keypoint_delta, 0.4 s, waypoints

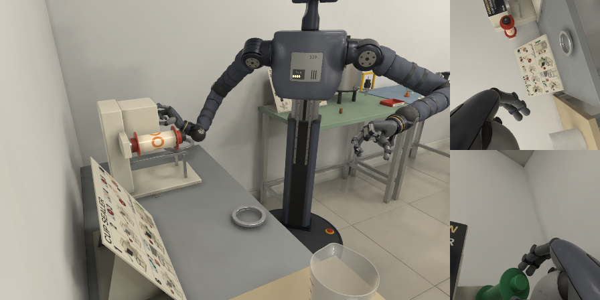R -327 396 1303, -91 -4 -41, -17 -87 47, 38, tips 15 21 124, 24 73 125, 6 74 125, -10 41 64, -22 40 58. L 439 388 840, -31 35 -88, 95 12 -29, 58, tips 15 -10 124, 24 -83 125, 7 -83 125, -10 -40 66, -21 -39 59. Base. Camera 634, -1 40 92, 100 2 0

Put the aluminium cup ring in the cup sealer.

R507500502501504497499496502t500500500i500500500m500500500r500500502l501499502 L500500500504501499496499501t500500500i500500500m500500500r500500500l499500500 B500500500
